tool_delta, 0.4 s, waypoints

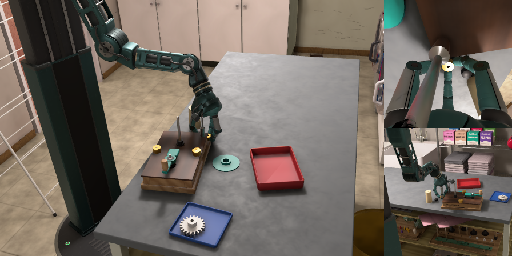R 1 732 1141, 0 100 -1, -61 0 79, 22, tips 0 -19 152, 18 10 152, -16 9 151. Base. Camera 747, -4 52 85, 100 7 0

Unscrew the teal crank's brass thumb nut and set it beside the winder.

R501499500500500500506t500496500i503502500m497501500 B500500500
